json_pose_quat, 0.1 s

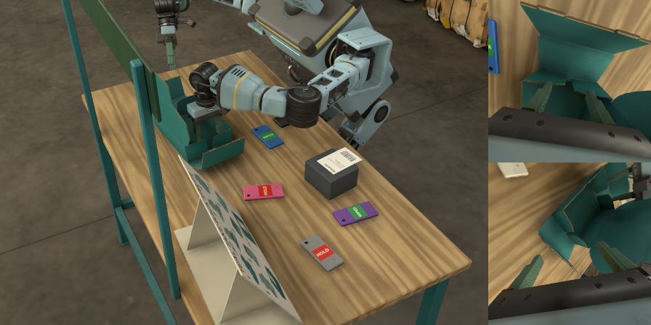R 505 -218 165, 28 57 -78, 34 70 63, 106. L 552 118 90, 1 0 -100, 100 1 1, 65. Base. Camera 1189 1409 1172, -39 -66 -64, -85 53 -3
{"right": {"position": [0.505, -0.218, 0.165], "rotation": [0.076, 0.211, 0.918, 0.326], "gripper": 0.106}, "left": {"position": [0.552, 0.118, 0.090], "rotation": [0.006, 0.702, 0.712, 0.003], "gripper": 0.065}, "base": [0.000, 0.000, 0.000]}

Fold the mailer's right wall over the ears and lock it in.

{"right": {"position": [0.506, -0.245, 0.154], "rotation": [0.044, 0.103, 0.911, 0.396], "gripper": 0.110}, "left": {"position": [0.550, 0.119, 0.073], "rotation": [0.000, 0.702, 0.712, 0.001], "gripper": 0.066}}
